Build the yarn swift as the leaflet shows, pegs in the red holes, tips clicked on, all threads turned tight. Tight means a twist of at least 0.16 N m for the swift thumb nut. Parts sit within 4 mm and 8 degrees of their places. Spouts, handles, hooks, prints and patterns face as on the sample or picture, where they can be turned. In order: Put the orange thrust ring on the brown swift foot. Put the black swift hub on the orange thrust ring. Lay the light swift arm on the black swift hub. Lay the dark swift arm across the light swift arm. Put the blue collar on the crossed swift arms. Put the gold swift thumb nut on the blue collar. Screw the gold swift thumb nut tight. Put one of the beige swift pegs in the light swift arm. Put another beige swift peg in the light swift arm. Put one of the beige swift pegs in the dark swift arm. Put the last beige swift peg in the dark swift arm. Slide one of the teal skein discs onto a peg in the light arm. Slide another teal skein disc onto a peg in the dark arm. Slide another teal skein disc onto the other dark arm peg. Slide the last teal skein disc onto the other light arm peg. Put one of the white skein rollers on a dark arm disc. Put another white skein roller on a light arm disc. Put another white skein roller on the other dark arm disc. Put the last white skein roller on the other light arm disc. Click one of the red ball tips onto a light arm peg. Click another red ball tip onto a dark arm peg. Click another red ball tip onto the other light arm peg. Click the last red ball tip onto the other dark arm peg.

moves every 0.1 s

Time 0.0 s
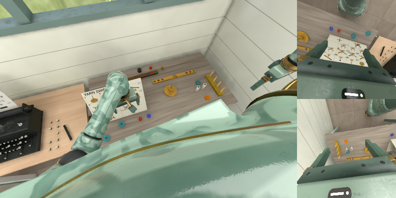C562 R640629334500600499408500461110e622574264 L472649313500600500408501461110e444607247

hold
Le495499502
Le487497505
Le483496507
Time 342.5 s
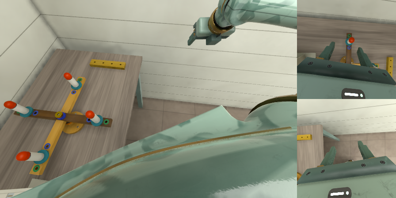C562 R550586358498586550600500504068e618539302 L366589292452586515530500595070e365533217

done
